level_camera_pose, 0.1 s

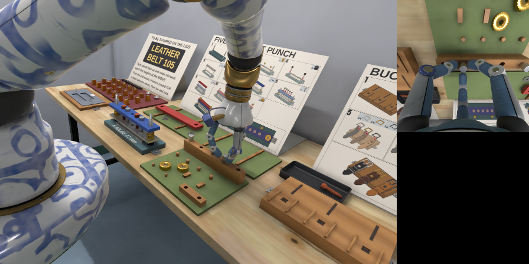R 105 320 540, -1 100 1, -24 -1 97, 23, tips 0 -19 146, 17 10 146, -17 10 147. Base. Camera 386, 4 44 90, 99 -10 0
R526580385499600501476499597023t500500500i500500500m500500500 B500500500

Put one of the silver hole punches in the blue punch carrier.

R526581385499600501476499597023
